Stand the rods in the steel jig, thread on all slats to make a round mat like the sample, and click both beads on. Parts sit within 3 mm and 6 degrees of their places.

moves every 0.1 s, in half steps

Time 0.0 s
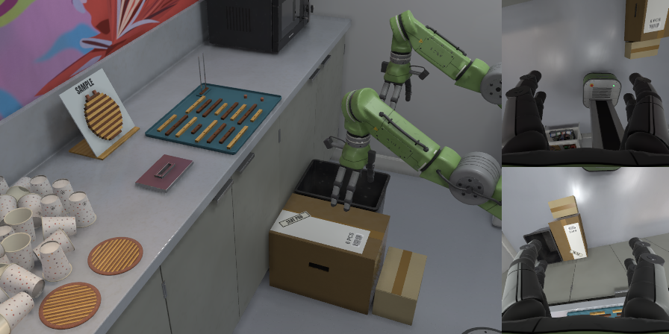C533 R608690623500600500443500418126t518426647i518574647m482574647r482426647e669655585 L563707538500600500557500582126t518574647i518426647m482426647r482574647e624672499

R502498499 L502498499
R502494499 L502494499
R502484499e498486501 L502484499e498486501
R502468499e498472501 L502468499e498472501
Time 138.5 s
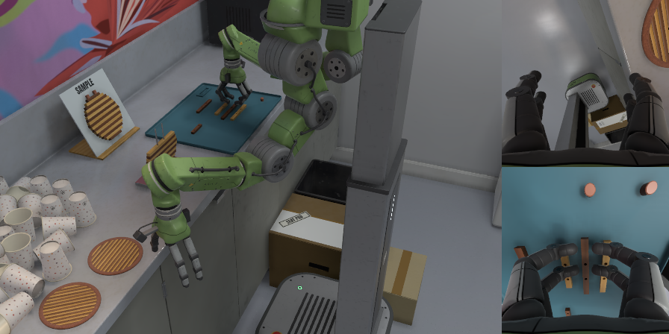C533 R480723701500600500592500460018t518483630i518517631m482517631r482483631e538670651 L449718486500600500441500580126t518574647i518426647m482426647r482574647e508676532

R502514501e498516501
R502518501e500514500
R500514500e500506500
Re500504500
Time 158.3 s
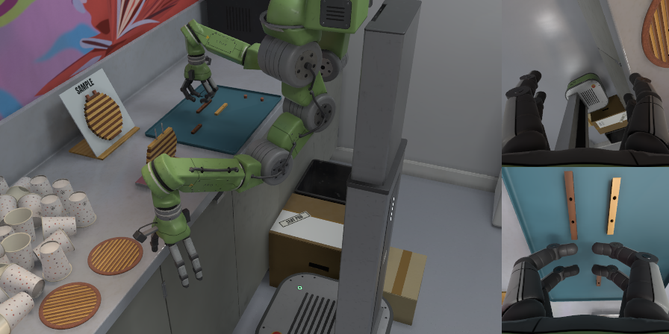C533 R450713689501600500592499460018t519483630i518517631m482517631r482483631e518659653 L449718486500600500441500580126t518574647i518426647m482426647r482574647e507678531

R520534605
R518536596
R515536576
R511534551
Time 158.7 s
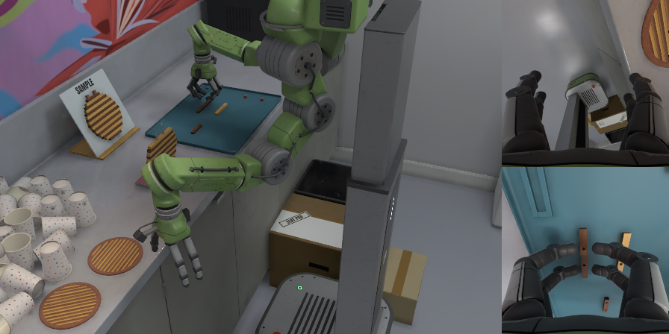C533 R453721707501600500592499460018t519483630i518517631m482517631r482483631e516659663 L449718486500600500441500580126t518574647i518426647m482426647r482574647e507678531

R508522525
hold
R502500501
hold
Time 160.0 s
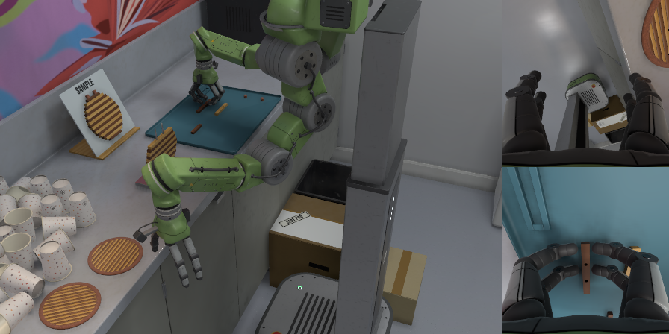C533 R454727709500600500592500460018t519483630i518517631m482517631r482483631e516662664 L449718486500600500441500580126t518574647i518426647m482426647r482574647e507678531

Rt500506501i500495500m500495500r500506500
Rt500505500i500495500m500495500
Rt500504500i500495500m500495500r500506500
Rt500503500i500495500m500495500r500506500
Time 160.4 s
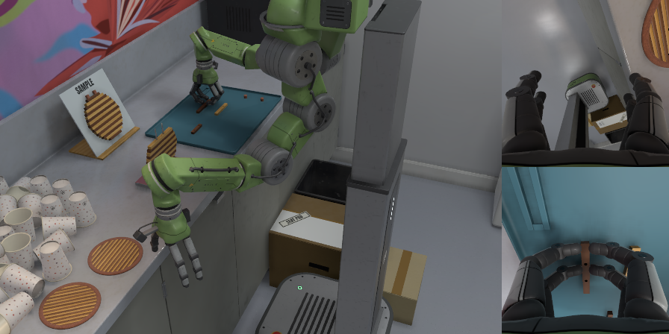C533 R454727709500600500592500460007t519488631i518512631m482512631r482488631e516662664 L449718486500600500441500580126t518574647i518426647m482426647r482574647e507678531

Rt500503500i500495500m500497500r500501500
Rt500501498i500496497m500496497r500504497
Rt500502497i500494496m500494496r500506496
Ri500494495m500493495r500507495
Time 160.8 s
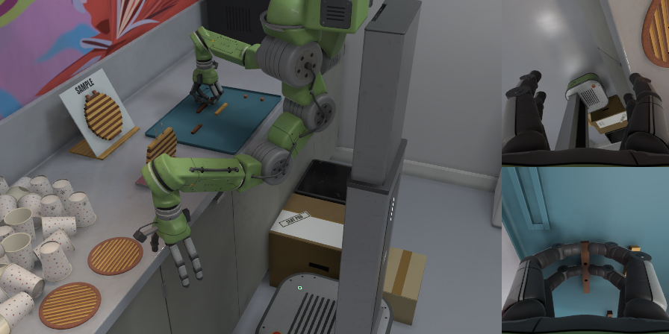C533 R454727709500600500592500460006t519488631i518511631m482511631r482489631e516662664 L449718486500600500441500580126t518574647i518426647m482426647r482574647e507678531

Rt500503497i500493496r500508496
Rt500504497i500492495m500492495r500509495
Rr500510495
R502496499t500505497i500491495m500491495
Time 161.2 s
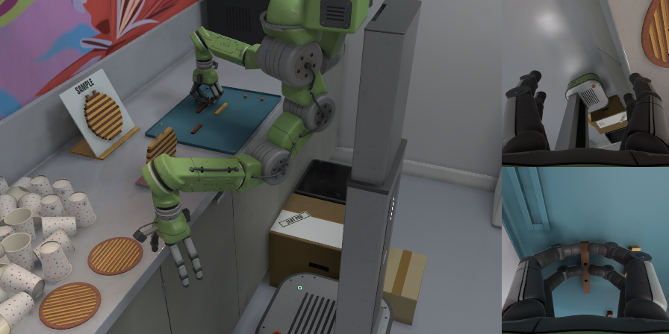C533 R454727709500600500592500460006t519488630i518511631m482511631r482489631e516662664 L449718486500600500441500580126t518574647i518426647m482426647r482574647e507678531

R501474496t500506496i500490494m500490494r500512493
R497450487i500489494m500489494
R490438458t500507496i500488493m500488493r500513493
R483442425t500507495i500488492r500514491
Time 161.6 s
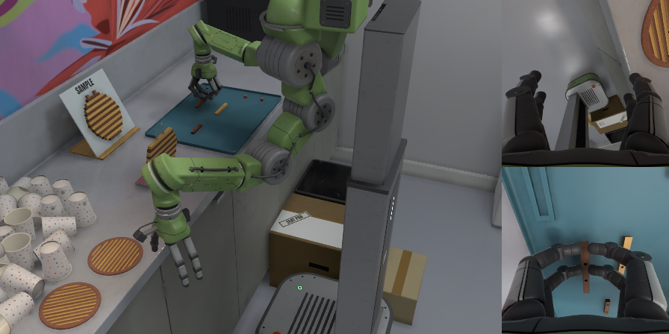C533 R452719706500600500591500460006t519488630i518511631m482511631r482488631e517660662 L449718486500600500441500580126t518574647i518426647m482426647r482574647e507678531

R478446405t500508495i500487492m500487492r500515491
R477450399i500486491m500486491
R477452399t500509494i500485490r500516490
R475454400m500484490r500517489
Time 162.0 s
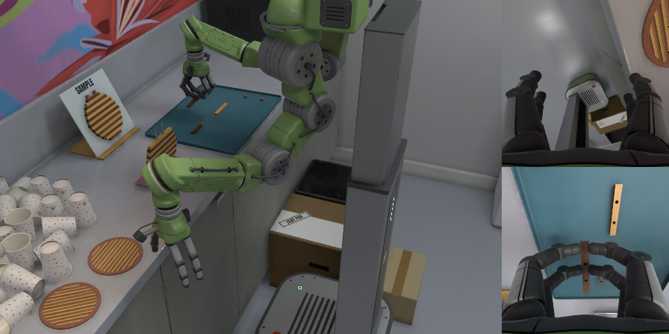C533 R447708686500600501592501460006t519488630i518511631m482511631r482488631e517658653 L449718486500600500441500580126t518574647i518426647m482426647r482574647e507678531

R475452400t500510494i500484490r500518489
R477454401t500510493i500483489m500483489r500519488
R477452401
R477452401t500511493i500482488m500482488
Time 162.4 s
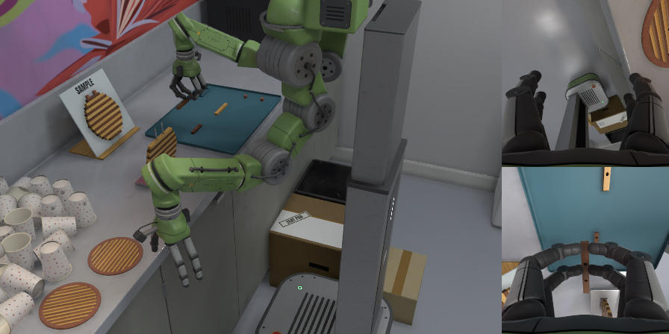C533 R442699665500600501592500460006t519489630i518511631m482511631r482488631e515654645 L449718486500600500441500580126t518574647i518426647m482426647r482574647e507678531

R477452401
R477452401
R476454403
R476454403
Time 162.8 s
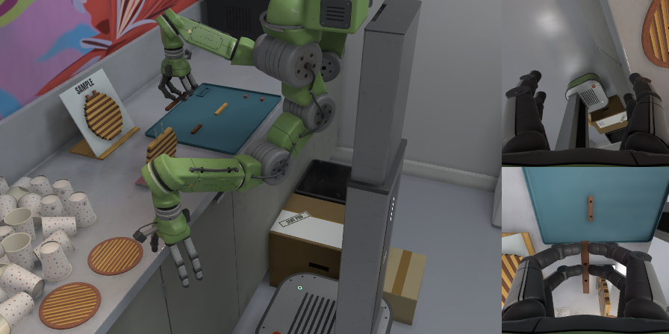C533 R436689644500600501591500460006t519489630i518511631m482511631r482488631e510648637 L449718486500600500441500580126t518574647i518426647m482426647r482574647e507678531

R479456399
R482460398
R488470396
R494480397
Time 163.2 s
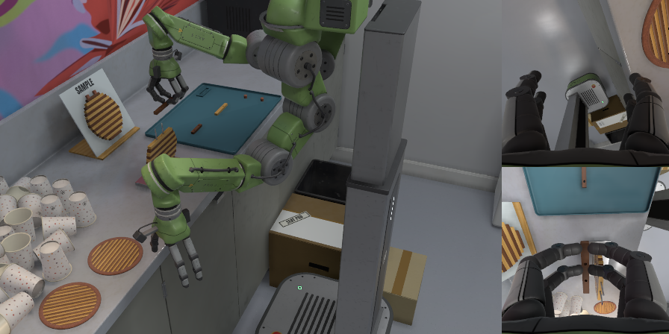C533 R432682623501600501591500460006t519489630i518511631m482511631r482488631e505642628 L449718486500600500441500580126t518574647i518426647m482426647r482574647e507678531

R500490413
R502496436e495492472 Le498502499
R505500466
R503498490
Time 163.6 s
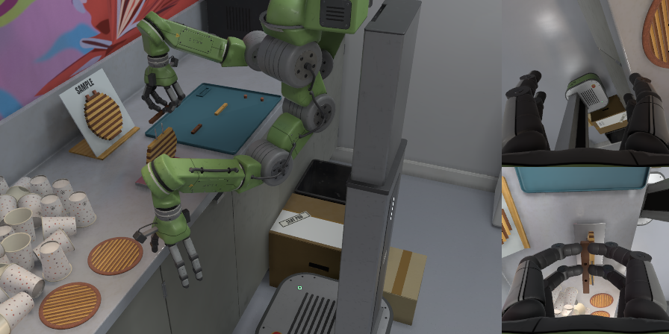C533 R431680609500600501591500460006t519489630i518511631m482511631r482488631e504641622 L449718486500600500441500580126t518574647i518426647m482426647r482574647e507678531

hold
hold
hold
hold
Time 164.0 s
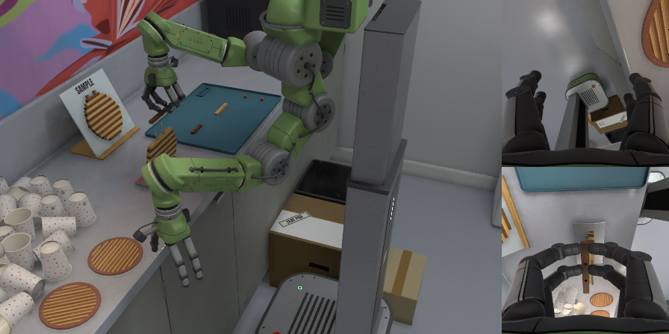C533 R431681609500600500591500460006t519489630i518511631m482511631r482488631e504641622 L449718486500600500441500580126t518574647i518426647m482426647r482574647e507678531

R503498474
R501498451
R501500451
R502504468
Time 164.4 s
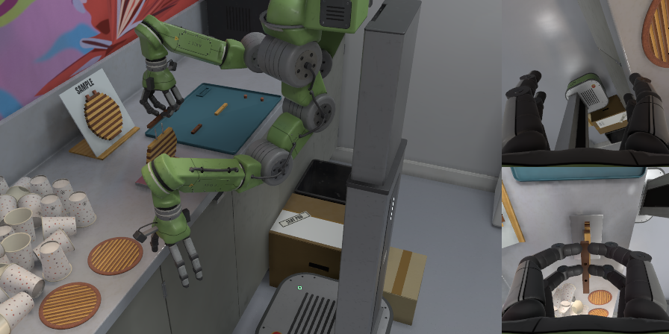C533 R431681601500600501591500460006t519489630i518511631m482511631r482488631e503641618 L449718486500600500441500580126t518574647i518426647m482426647r482574647e507678531

R504508485
R503508495
R504510501
R503512503
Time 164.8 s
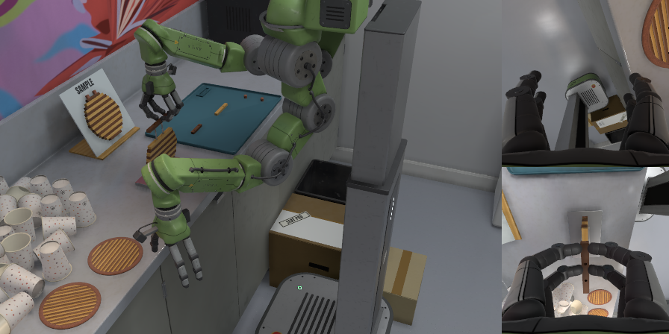C533 R431683599500600501591500460006t519489630i518511631m482511631r482488631e503642617 L449718486500600500441500580126t518574647i518426647m482426647r482574647e507678531

R502512501
R502510501
hold
R504502501
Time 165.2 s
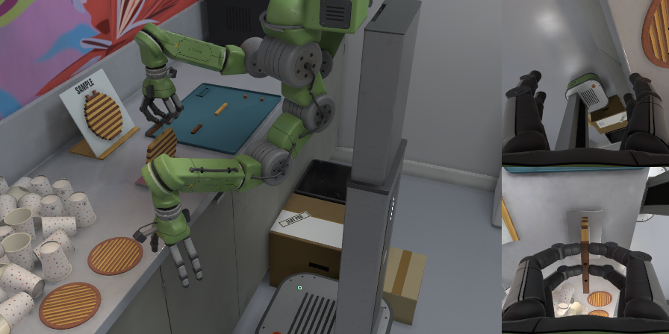C533 R431685599500600500592500460006t519489630i518511631m482511631r482488631e503644617 L449718486500600500441500580126t518574647i518426647m482426647r482574647e507678531

hold
hold
R503516503
R501536502
R502540501
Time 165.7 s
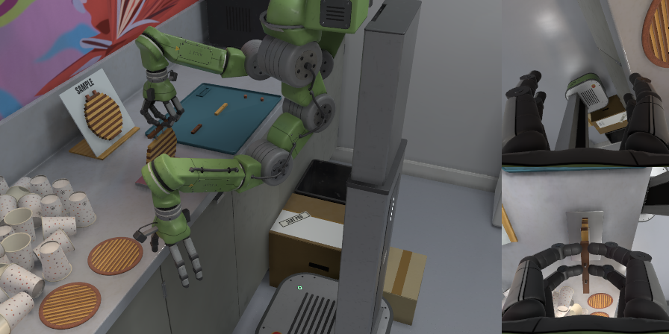C533 R431689599500600501592500460006t519489630i518511631m482511631r482488631e503647618 L449718486500600500441500580126t518574647i518426647m482426647r482574647e507678531

R502528499t500508495i500486491m500486492r500515491
R504514499t500503498i500495497m500495497r500506497
Rt500499500i500501500m500501500r500499500
R504500501t500498500
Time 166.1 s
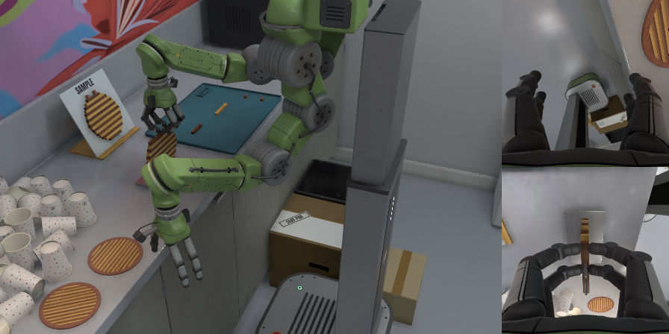C533 R431693599500600500592500460006t519488630i518511631m482511631r482488631e503650617 L449718486500600500441500580126t518574647i518426647m482426647r482574647e507678531

Rt500497500i500502500m500502500r500497500
Rt500496500i500505500m500504500r500496500
Rt500496500i500505500m500505500r500495500
hold
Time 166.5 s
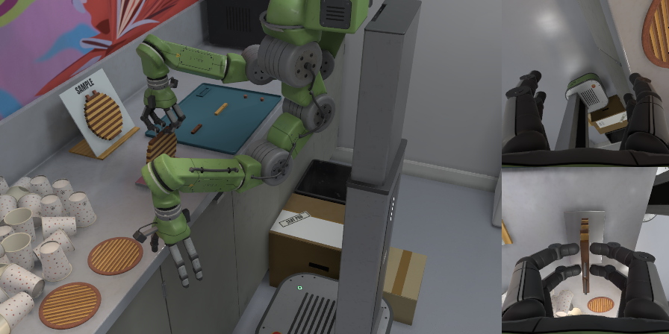C533 R431693599500600500592500460014t519484630i518515631m482514631r482485631e503650617 L449718486500600500441500580126t518574647i518426647m482426647r482574647e507678531

hold
hold
hold
hold
R512492524
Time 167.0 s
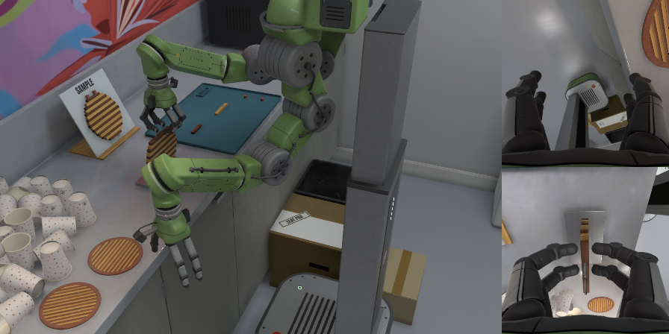C533 R431693599500600500592500460018t519483630i518517631m482517631r482483631e503650617 L449718486500600500441500580126t518574647i518426647m482426647r482574647e507678531

R524486550
R535486571
R540490585
R539506593
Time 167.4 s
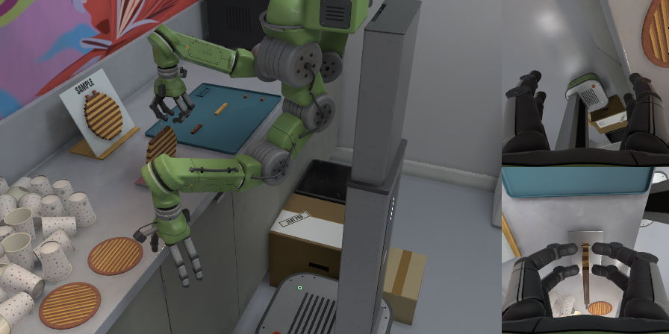C533 R437690614500600500591500460018t519483630i518517631m482517631r482483631e510650624 L449718486500600500441500580126t518574647i518426647m482426647r482574647e507678531

R540522600
R539532601
R537532601
R537532601
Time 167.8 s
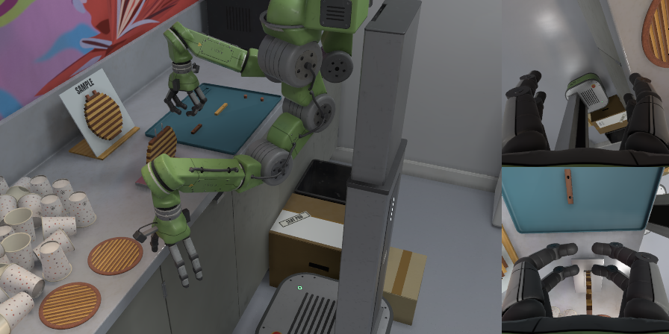C533 R445697635500600500592500460018t519483630i518517631m482517631r482483631e518655632 L449718486500600500441500580126t518574647i518426647m482426647r482574647e507678531

R539534601
R539534601
R540534600
R540532600
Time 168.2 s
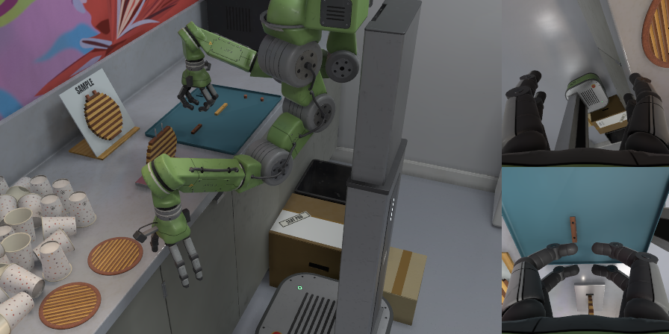C533 R453704655500600500592500460018t519483630i518517631m482517631r482483631e525660639 L449718486500600500441500580126t518574647i518426647m482426647r482574647e507678531

R539532601
R539534601
R539534601
R539532601
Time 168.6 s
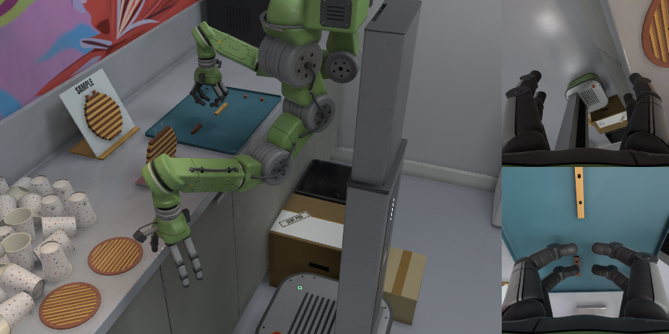C533 R460711676500600500592500460018t519483630i518517631m482517631r482483631e529663645 L449718486500600500441500580126t518574647i518426647m482426647r482574647e507678531

R538532599
R536536597
R536540590
R529540570
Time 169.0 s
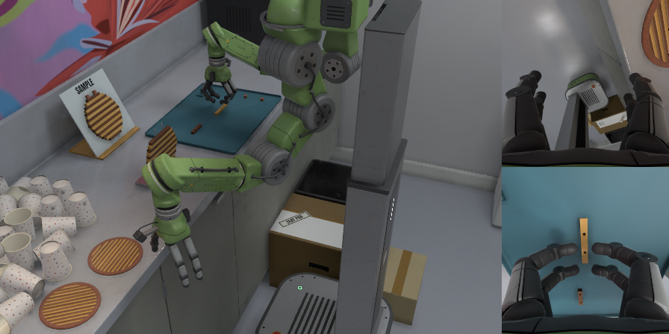C533 R468719695500600500591500460018t519483630i518517631m482517631r482483631e531666652 L449718486500600500441500580126t518574647i518426647m482426647r482574647e507678531

R521536547
R510522523
hold
R502500501
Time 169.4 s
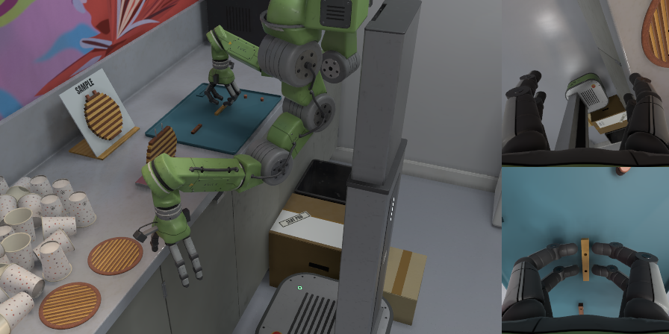C533 R469723700500600500592500460018t519483630i518517631m482517631r482483631e531668654 L449718486500600500441500580126t518574647i518426647m482426647r482574647e507678531

hold
hold
R502506501
R502514501
